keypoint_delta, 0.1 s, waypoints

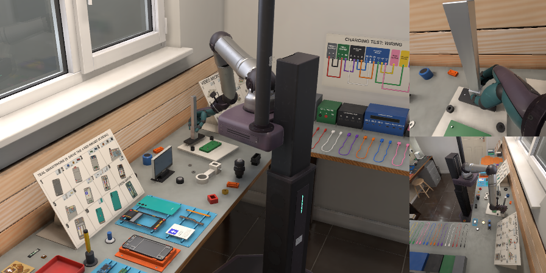R -62 963 2197, -40 77 -51, -79 0 62, 18, tips 15 28 124, 23 61 125, 6 61 125, -10 42 56, -22 42 51. Base. Camera 1053, 0 42 91, 100 1 0

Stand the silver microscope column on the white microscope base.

R499504501492501509514502491t503525491i498486495m500488495r500500500l501498501 B500500500
